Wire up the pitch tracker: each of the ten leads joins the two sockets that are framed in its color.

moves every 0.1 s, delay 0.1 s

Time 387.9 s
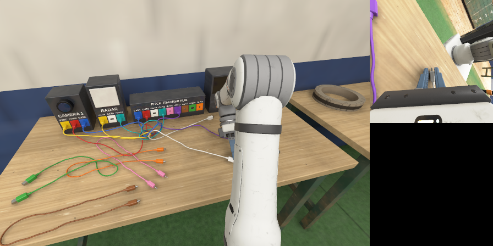C538 R548625360519572433464442427015e532531321 E488538

R501499504514497487500
R501500504514497486500
R501500502514497486500
R500499501514498487500
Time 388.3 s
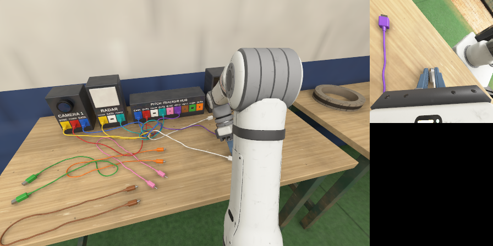C538 R548625362536579450459466416015e528526313 E488538

R500499501514499487500
R500499500513499488500
R500499500511499489500
R499499500508500493500
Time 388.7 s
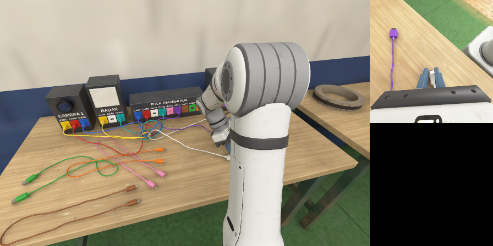C538 R548625362552579467456491410015e525524307 E488538

R499499499505500497500
R500499499503500499500
hold
R500499500
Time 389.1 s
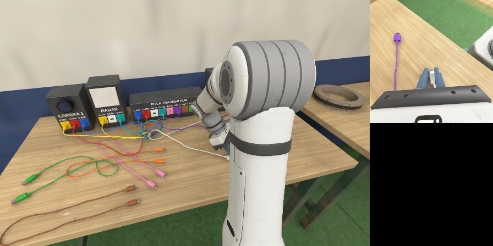C538 R548625362556578473456500410015e525523305 E488538

R501497501
hold
R500499500
hold
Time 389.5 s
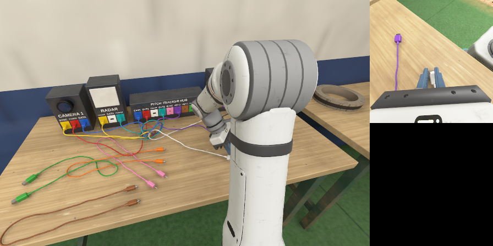C538 R548624362556578472456500410015e525523304 E488538

hold
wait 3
R500500500500500500516
hold
hold
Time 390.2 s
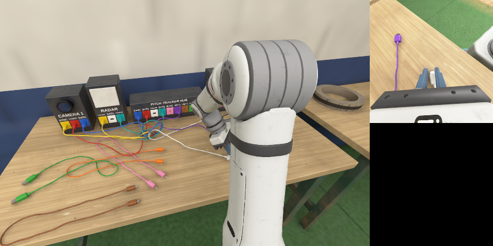C538 R548624362556578472456500410026e525523304 E488538

hold
R497500500500498500500
R493502501500494499500
R490505502500492499500
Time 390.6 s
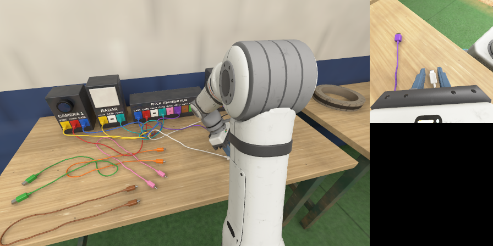C538 R547624362558578475460500409031e524523304 E488538

R491509503500493500500
R494510502500496500500
R497508501500498500500
R499505500
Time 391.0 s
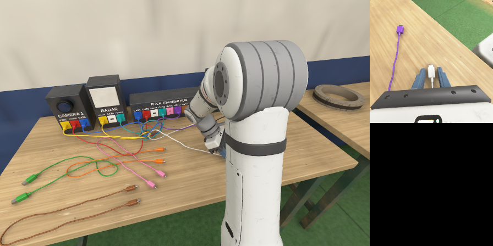C538 R544628363560577479466500406031e522523305 E488538

hold
hold
R500502500500500501469
hold
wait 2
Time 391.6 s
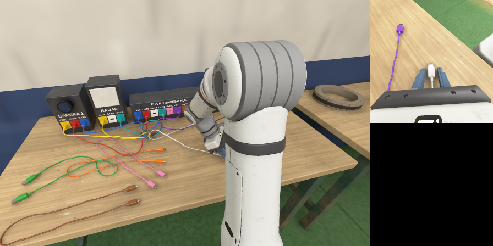C538 R544628363560578479466500406026e522523305 E488538

hold
hold
R501500500
R501496500
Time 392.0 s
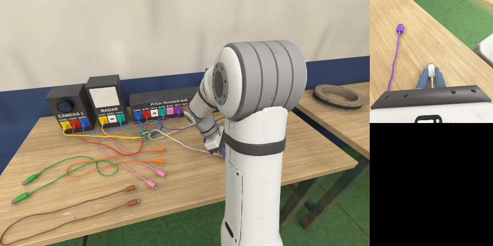C538 R544628363559578479466500406017e522523305 E488538

R501487500
R500478500
R500475500
R500478500
